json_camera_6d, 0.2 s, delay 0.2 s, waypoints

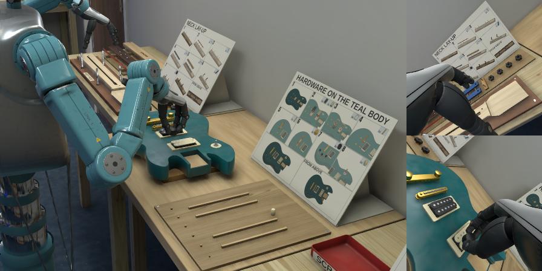R -90 -21 1579, -1 91 42, 75 -27 60, 13, tips 16 33 124, 23 61 125, 6 62 125. L -372 -333 1966, -1 91 41, -85 21 -49, 96, tips 15 12 123, 21 -106 124, 4 -106 125. Base. Camera 1612, 1 -91 -41
{"right": {"position": [-0.090, -0.021, 1.579], "rotation": [-0.662, -0.320, 0.678, 0.750, -0.270, 0.604], "gripper": 0.013, "thumb": [0.016, 0.033, 0.124], "index": [0.023, 0.061, 0.125], "middle": [0.006, 0.062, 0.125]}, "left": {"position": [-0.372, -0.333, 1.966], "rotation": [0.530, 0.358, -0.769, -0.848, 0.210, -0.487], "gripper": 0.096, "thumb": [0.015, 0.012, 0.123], "index": [0.021, -0.106, 0.124], "middle": [0.004, -0.106, 0.125]}, "base": [0.000, 0.000, 0.000]}

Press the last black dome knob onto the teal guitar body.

{"right": {"position": [-0.153, -0.055, 1.650], "rotation": [-0.719, -0.299, 0.628, 0.695, -0.295, 0.655], "gripper": 0.000, "thumb": [0.017, 0.052, 0.118], "index": [0.022, 0.053, 0.123], "middle": [0.006, 0.053, 0.121]}, "left": {"position": [-0.373, -0.333, 1.966], "rotation": [0.531, 0.358, -0.768, -0.847, 0.208, -0.489], "gripper": 0.096, "thumb": [0.015, 0.012, 0.123], "index": [0.021, -0.106, 0.124], "middle": [0.004, -0.106, 0.125]}, "base": [0.000, 0.000, 0.000]}
